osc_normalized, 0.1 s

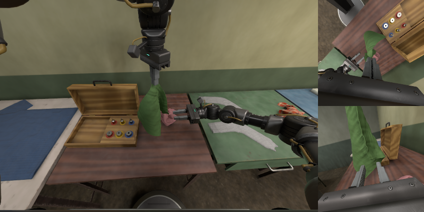R 525 -95 166, -4 99 -9, 100 4 0, 32. L 501 16 403, 0 0 -100, 78 63 0, 2. Base. Head 0 45. Camera 132 0 633, 71 0 -71, 0 -100 0

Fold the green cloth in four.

[-0.010, 0.010, 0.012, -0.001, 0.000, -0.104, 0.42, 0.000, 0.000, 0.000, 0.000, 0.000, 0.167, 1.00, 0.000, 0.000, 0.000, 0.000, 0.000]
